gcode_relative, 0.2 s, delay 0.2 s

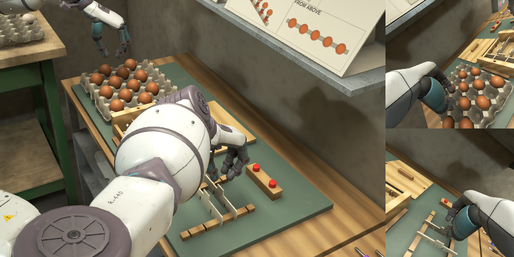R 764 -324 118, 0 0 -100, 100 -8 0, 14, tips 21 41 154, 30 75 154, 6 75 155. L 781 292 175, 0 0 -100, -89 46 0, 19, tips 21 -39 153, 29 -78 155, 5 -78 154. Base. Camera 258 -919 801, 47 66 -58, 83 -56 2

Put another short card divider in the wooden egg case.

T1 G91 G1 X0.1 Y0.7 Z-0.6 A0.0 B0.0 C0.0 S13.5
T2 G91 G1 X0.0 Y0.0 Z0.0 A0.0 B0.0 C0.0 S19.2
